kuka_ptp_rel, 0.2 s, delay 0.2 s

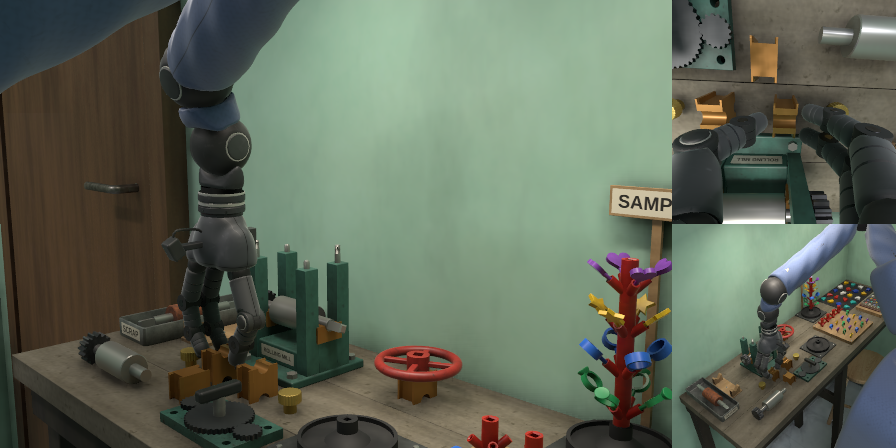R joints 123 19 -115 122 -61 20 92, 596 19 867, 0 4 -100, -17 99 4, 38, tips 0 -31 177, 15 30 178, -15 30 178. Torso joints 500. Camera 226 -844 1172, 53 83 -15, 84 -54 -1

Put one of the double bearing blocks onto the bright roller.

PTP_REL {A1 -0.05, A2 -0.02, A3 -0.01, A4 -0.03, A5 0.00, A6 -0.04, A7 -0.01}
GRIP(36.3)
SET_thumb({thumb_x 0.0, thumb_y 2.7, thumb_z 0.0})
SET_index({index_x 0.0, index_y -1.9, index_z -0.5})
SET_middle({middle_x 0.0, middle_y -2.7, middle_z -0.3})
